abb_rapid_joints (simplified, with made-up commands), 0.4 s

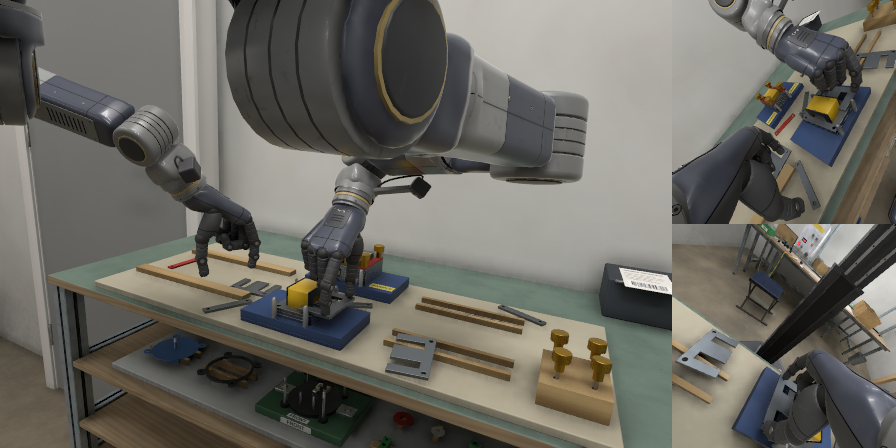R joints 15 81 -96 70 115 -101 -122, 398 -57 67, 0 0 -100, -100 1 0, 43, tips 15 7 124, 15 85 126, 6 45 62, -10 42 56, -22 42 51. L joints 61 92 -111 132 43 -51 63, 375 136 89, 0 0 -100, -90 45 0, 45, tips 15 -6 124, 15 -88 126, 6 -44 74, -10 -40 66, -21 -39 59. Torso joints 561. Base. Camera -157 -336 329, 86 45 -23, 47 -88 4
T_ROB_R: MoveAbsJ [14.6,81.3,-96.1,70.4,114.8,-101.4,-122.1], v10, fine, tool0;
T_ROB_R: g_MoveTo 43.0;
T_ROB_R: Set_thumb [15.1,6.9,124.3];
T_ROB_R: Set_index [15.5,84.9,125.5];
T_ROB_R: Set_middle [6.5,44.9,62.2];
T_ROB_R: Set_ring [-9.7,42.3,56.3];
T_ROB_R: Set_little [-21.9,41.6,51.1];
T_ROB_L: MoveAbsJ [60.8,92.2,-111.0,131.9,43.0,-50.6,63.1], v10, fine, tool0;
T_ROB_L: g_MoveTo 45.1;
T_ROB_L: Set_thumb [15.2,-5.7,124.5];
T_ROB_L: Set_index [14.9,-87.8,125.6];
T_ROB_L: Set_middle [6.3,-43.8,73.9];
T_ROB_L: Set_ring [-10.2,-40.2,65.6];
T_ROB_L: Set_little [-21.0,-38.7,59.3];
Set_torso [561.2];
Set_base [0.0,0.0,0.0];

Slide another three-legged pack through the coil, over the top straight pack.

T_ROB_R: MoveAbsJ [12.4,80.9,-95.5,68.9,114.6,-101.1,-121.5], v40, fine, tool0;
T_ROB_R: g_MoveTo 27.9;
T_ROB_R: Set_thumb [16.0,29.8,122.1];
T_ROB_R: Set_index [16.8,62.5,122.9];
T_ROB_R: Set_ring [-9.8,42.5,56.1];
T_ROB_R: Set_little [-21.6,41.6,51.0];
T_ROB_L: MoveAbsJ [60.5,91.1,-111.8,131.6,41.7,-50.9,63.4], v20, fine, tool0;
T_ROB_L: g_MoveTo 45.4;
T_ROB_L: Set_thumb [15.3,-5.4,124.4];
T_ROB_L: Set_index [14.9,-88.0,125.6];
T_ROB_L: Set_middle [6.3,-43.8,73.8];
T_ROB_L: Set_ring [-10.3,-40.7,65.2];
T_ROB_L: Set_little [-21.0,-39.0,59.2];
Set_base [0.0,0.2,0.0];
